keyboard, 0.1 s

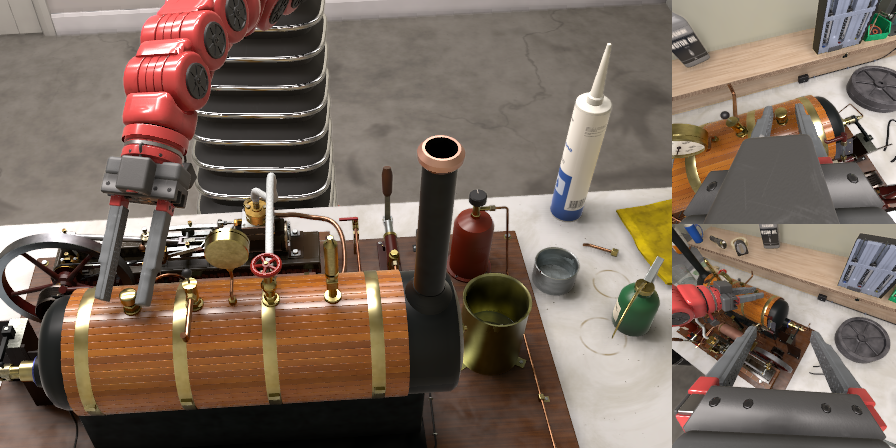R -462 467 644, 48 62 -62, -85 16 -50, 80. L -235 612 503, -16 51 -85, -98 0 18, 32. Camera 1782, -2 72 70, 100 3 0

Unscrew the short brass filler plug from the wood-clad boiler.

L> d3 f1 s1 e5
